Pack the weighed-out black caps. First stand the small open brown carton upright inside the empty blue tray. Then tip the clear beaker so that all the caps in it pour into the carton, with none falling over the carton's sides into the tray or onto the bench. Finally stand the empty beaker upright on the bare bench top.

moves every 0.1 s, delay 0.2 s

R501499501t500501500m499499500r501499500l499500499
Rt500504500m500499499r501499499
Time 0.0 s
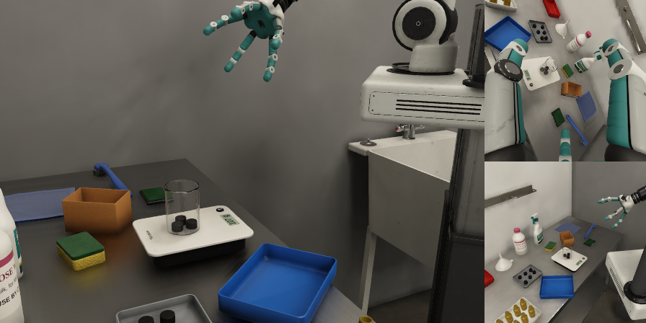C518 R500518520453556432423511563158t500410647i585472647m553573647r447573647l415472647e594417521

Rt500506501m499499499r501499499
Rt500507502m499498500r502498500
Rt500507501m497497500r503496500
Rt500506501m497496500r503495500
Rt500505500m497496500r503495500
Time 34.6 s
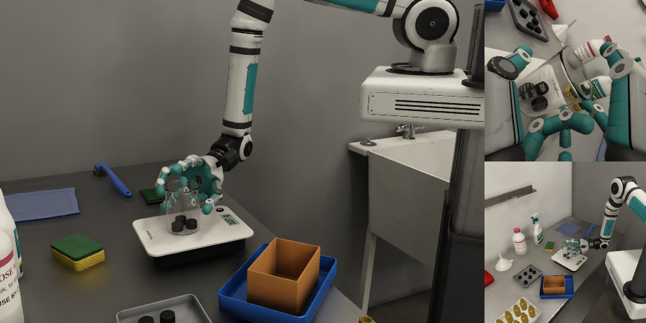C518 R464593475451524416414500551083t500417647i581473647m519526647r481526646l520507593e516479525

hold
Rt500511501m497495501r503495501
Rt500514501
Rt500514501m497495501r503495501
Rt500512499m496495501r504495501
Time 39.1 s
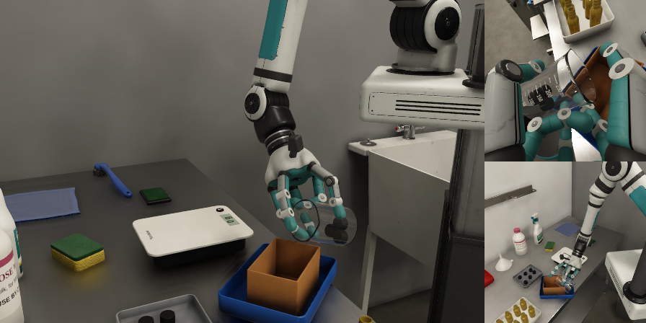C518 R531589435532572439445567550056t500440648i581473647m513519653r487520653l520505594e540447488

hold
hold
R501498500502502497500
R501496499504504493500
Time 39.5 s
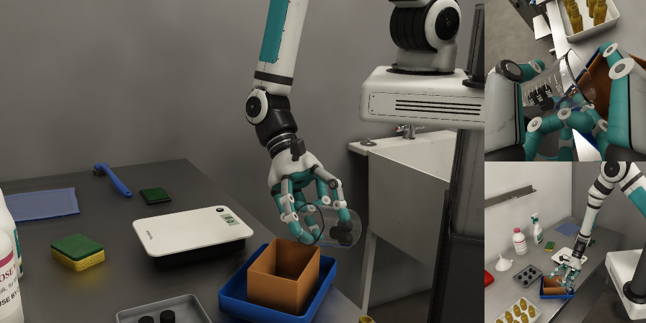C518 R532589435533572439446568550056t500440648i581473647m513519653r487520653l520505594e540447487

R501495498506506489500
R501494497507508487500
R500494497507508485500
R500494498506508484500
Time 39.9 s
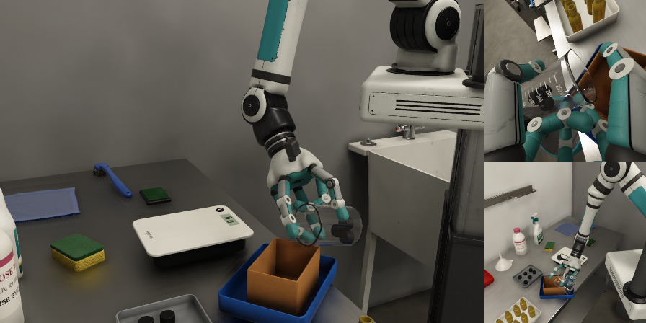C518 R532588434537572441456569557056t500440648i581473647m513519653r487520653l520505594e540447487

R499494498506508484500
R499494498506507485500
R499495498504506487500
R499496498503505489500
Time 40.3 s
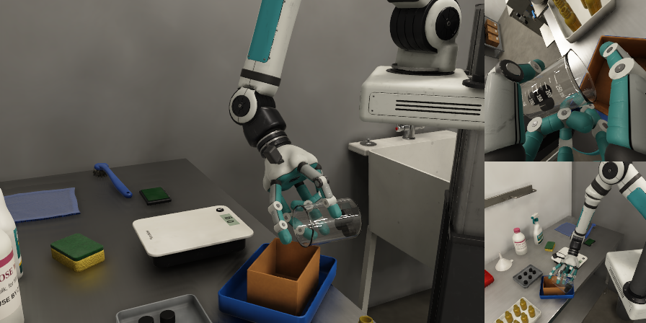C518 R532586433545569443476571567056t500440648i581473647m513519653r487520653l520505593e539449487

R499497499502503491500
R500497499502503492500
R499497499502503492500
R499497500502503492500
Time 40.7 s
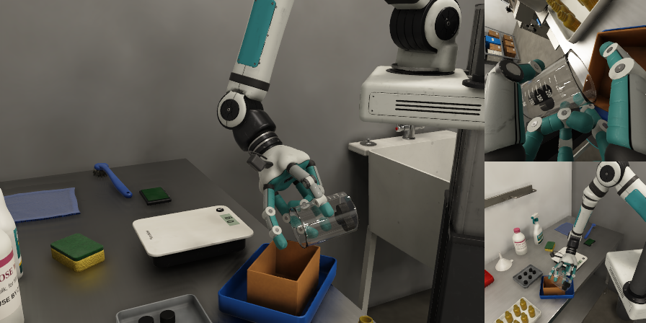C518 R531585432553563443497569573056t500440648i581473647m513519653r487520653l520504593e536452486

R499498500501502492500
R499498500501502492500
R499498499502502492500
R499497499502502492500
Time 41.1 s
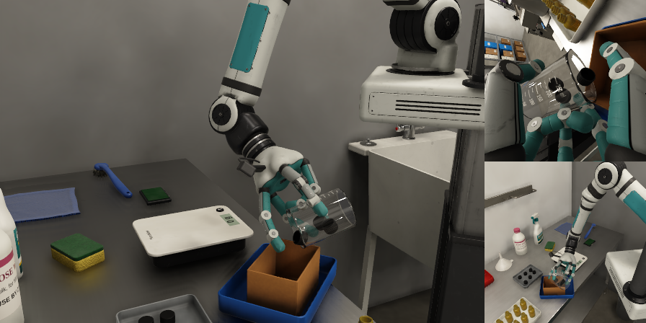C518 R531584432558558443508566575056t500440648i581473647m513519653r487520653l520504593e534455486

R498497500501502492500
R498498500501502492500
R499498500501502492500
R500499500501502493500
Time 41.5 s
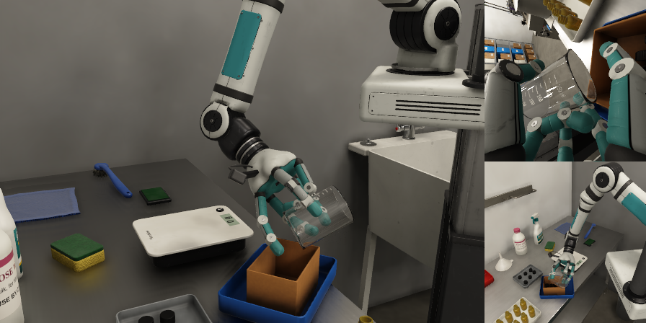C518 R530583431563552442518562576056t500440648i581473647m513519653r487520653l520504593e531459486

R500499500
R501498500500500499500
hold
R501499501
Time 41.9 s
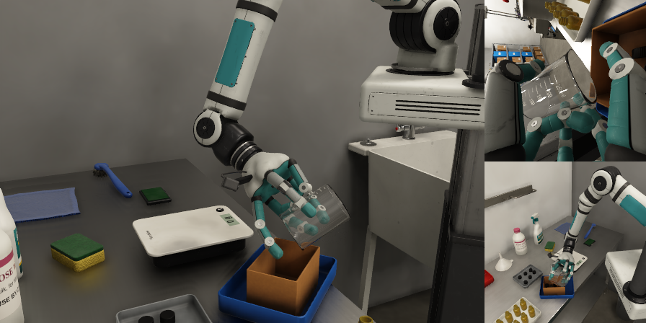C518 R529583431567546442526559576056t500440648i581473647m513519653r487520653l520504593e529462486

hold
hold
R491498507500501504500
R479496514499501508500
R468494520498500513500
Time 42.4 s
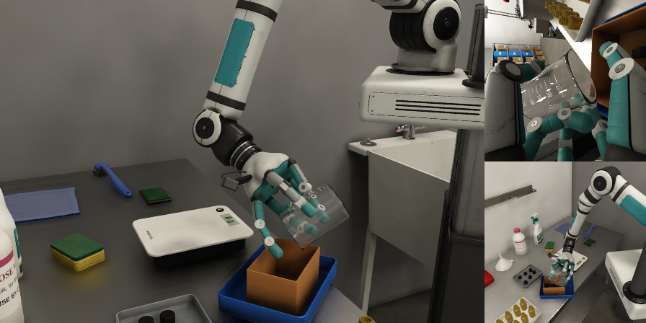C518 R528583431567547442526559576056t500440648i581473647m513519653r487520653l520504593e529462486

R462494523498500517500
R461494524498500519500
R462494523498500520500
R465495522498501520500
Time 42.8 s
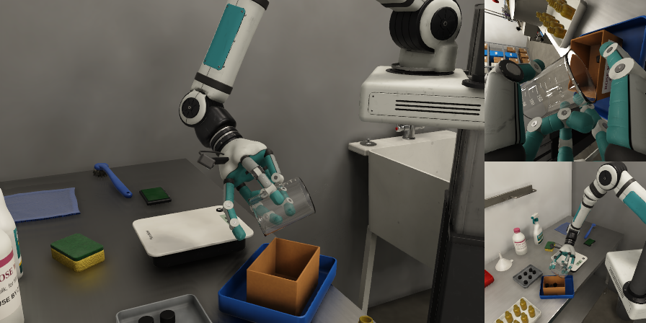C518 R513581440555558440513565575056t500440648i581473647m513519653r487520653l520504593e529458493

R467496521498501519500
R468497520498500519500
R469498519497500520500
R471499519497501520500
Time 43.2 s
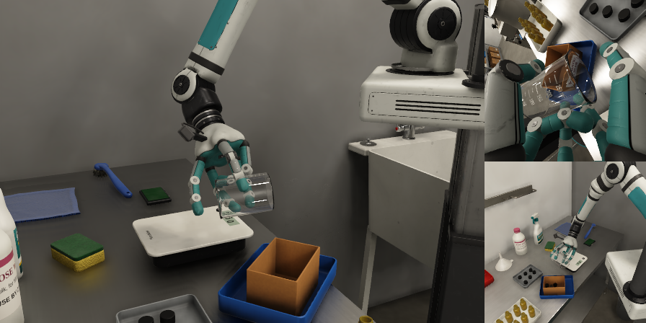C518 R497580449536569437494569572056t500440648i581473647m513519653r487520653l520504593e531453500

R472499519498501519500
R472500519498501519500
R471500518498501520500
R472500518498501520500
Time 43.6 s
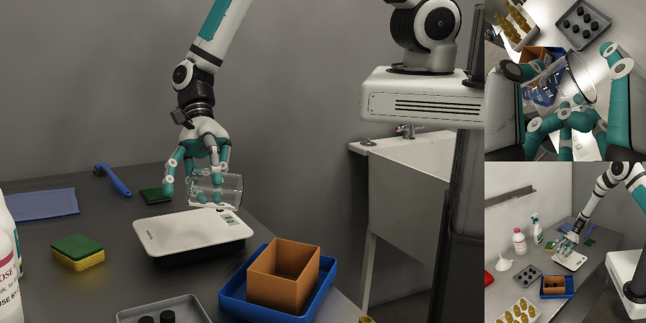C518 R483580457515574434475567570056t500440648i581473647m513519653r487520653l520504593e531450506

R473500518498501519500
R473500518498500519500
R472500518498500520500
R472501518497501520500
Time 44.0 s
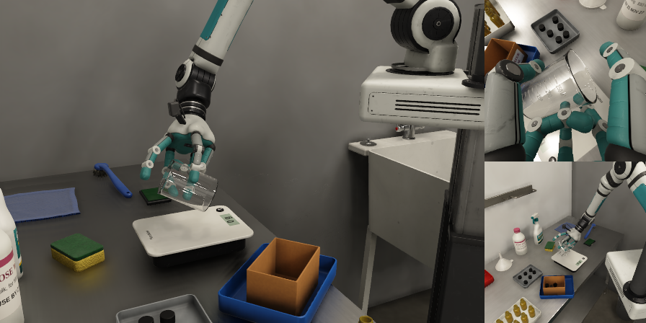C518 R471581463495573432459561568056t500440648i581473647m513519653r487520653l520504593e531450511

R472502518497501520500
R472502518498501520500
R471502518498501519500
R470503519498500519500
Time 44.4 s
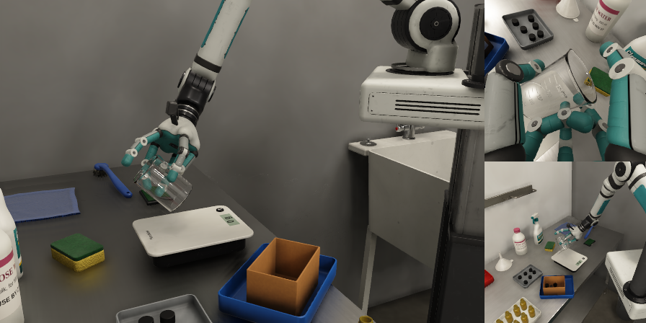C518 R456582472472565429442547567056t500440648i581473647m513519653r487520653l520504593e528453516

R470504520498500520500
R469504520497501520500
R467505520497501520500
R466506521497501520500
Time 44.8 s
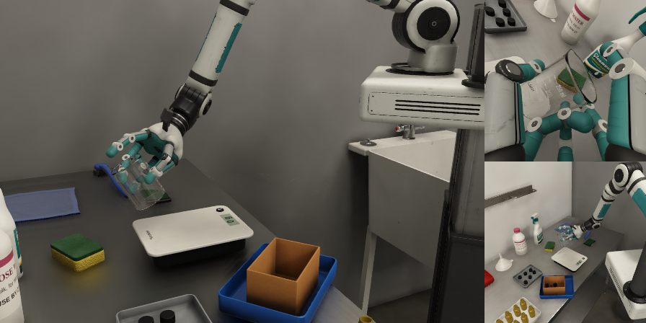C518 R442583480455552428431531566056t500440648i581473647m513519653r487520653l520504593e523461521

R466508522498501519500
R468514521498501517500
R473521517498501516500
R481526512498501513500
